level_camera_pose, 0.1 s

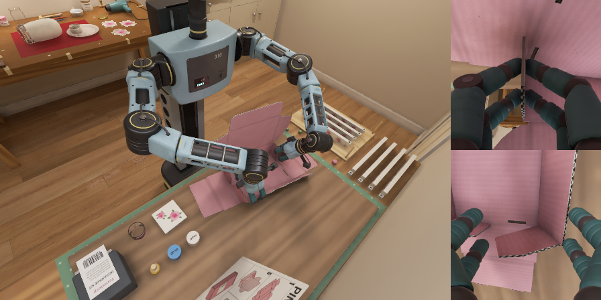R 126 684 395, 7 97 24, 48 18 -86, 83, tips 19 -50 131, 19 50 131, -19 50 131, -19 -50 131. L 277 729 596, -35 83 43, -77 0 -64, 0, tips 18 4 130, 19 -8 131, -19 -8 130, -19 4 129. Base. Camera 782, 5 77 64, 100 -6 0
R532671349507597524548518414083t500500500i500500500m500500500r500500500 L569682399465583543423500436000t500500500i500500500m500500500r500500500 B500500500

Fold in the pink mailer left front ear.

R530675354507597523548517414084 L569684399466584542423501436000t500473481i500540467m500536475r500465468
